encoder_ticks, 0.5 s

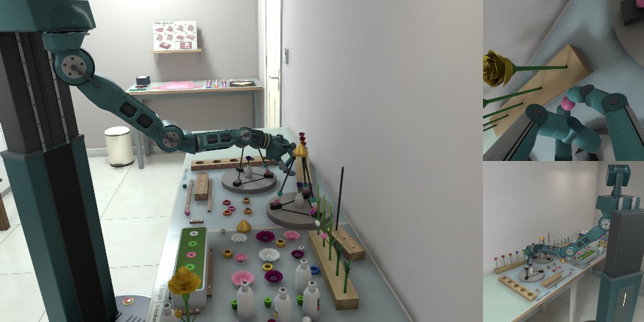R joints -45 39 50 -30 -16 -149, 585 472 71, 46 35 -82, -65 -50 -57, 25, tips 0 30 106, 12 7 152, -16 9 154. Torso joints 672. Base. Camera 951 -783 620, -39 85 -36, 91 41 -3
1533,2490,2612,1708,1872,352,25,0,30,106,12,7,152,-16,9,154,672,0,0,2048

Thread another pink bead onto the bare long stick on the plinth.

1533,2489,2612,1708,1871,352,22,0,30,107,10,5,152,-15,8,152,672,0,0,2048
